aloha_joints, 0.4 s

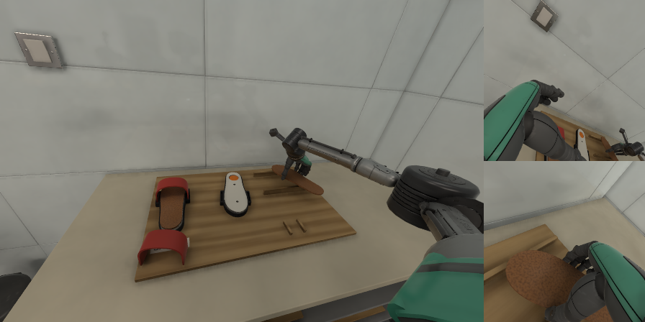R joints 86 69 -79 74 48 -79 94, 575 -582 875, 13 2 -99, 14 -99 0, 76, tips 16 2 125, 21 92 126, 4 93 126, -13 91 122, -27 90 109. L joints 57 35 -4 101 86 -73 61, 566 156 1194, -3 -97 -23, -100 2 3, 96, tips 15 12 123, 21 -106 124, 4 -106 125, -13 -107 122, -28 -104 102. Torso joints 204. Head -31 21. Camera 158 -49 1277, 72 -49 -49, -51 -85 9
[0.999, 0.610, -0.062, 1.767, 1.496, -1.272, 1.064, 1.00, 0.015, 0.012, 0.123, 0.021, -0.106, 0.124, 0.004, -0.106, 0.125, -0.013, -0.107, 0.122, -0.028, -0.104, 0.102, 1.493, 1.197, -1.377, 1.287, 0.844, -1.375, 1.643, 0.79, 0.016, 0.002, 0.125, 0.021, 0.092, 0.126, 0.004, 0.093, 0.126, -0.013, 0.091, 0.122, -0.027, 0.090, 0.109, 0.204, -0.547, 0.368]

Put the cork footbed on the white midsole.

[0.999, 0.610, -0.062, 1.766, 1.495, -1.272, 1.064, 1.00, 0.015, 0.012, 0.123, 0.021, -0.106, 0.124, 0.004, -0.106, 0.125, -0.013, -0.107, 0.122, -0.028, -0.104, 0.102, 1.464, 1.283, -1.357, 1.436, 0.899, -1.226, 1.423, 0.63, 0.015, 0.022, 0.125, 0.021, 0.081, 0.127, 0.004, 0.088, 0.126, -0.013, 0.088, 0.121, -0.027, 0.090, 0.108, 0.204, -0.547, 0.368]
